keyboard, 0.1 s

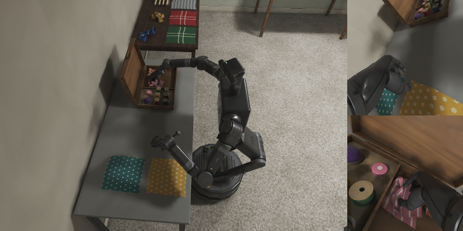R -191 1498 1549, -1 98 -20, -99 1 11, 23, tips 15 20 124, 15 73 125, 6 44 74, -10 40 66, -22 39 60. L -113 1382 835, 0 100 0, 66 0 -75, 23, tips 15 -20 124, 15 -73 125, 6 -44 74, -9 -40 66, -21 -39 60. Base. Camera 2336, -1 78 62, 100 2 0

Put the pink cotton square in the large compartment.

R> f2 s6 x1
